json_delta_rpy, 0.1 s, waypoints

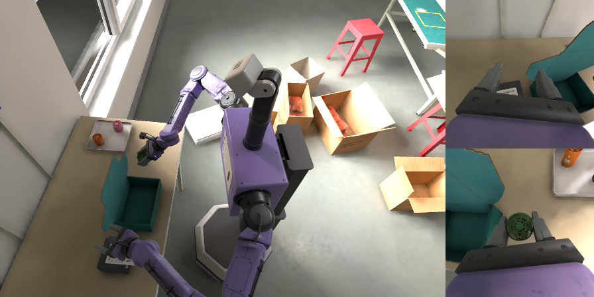R 493 -214 914, 71 4 -71, 6 -100 0, 49. L 584 183 1012, 77 -46 -45, -51 -86 0, 71. Base. Camera 274 530 2061, -13 -55 -82, -99 12 7

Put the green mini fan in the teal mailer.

{"right": {"position": {"x": 34.0, "y": 119.5, "z": 22.6}, "rotation": {"roll": -0.1, "pitch": 0.1, "yaw": -0.3}, "grip": 0.48}, "left": {"position": {"x": 0.1, "y": 0.2, "z": 0.2}, "rotation": {"roll": 0.1, "pitch": -0.1, "yaw": -0.2}}, "base": {"forward": 0.0, "left": 0.0, "turn_left": 0.1}}
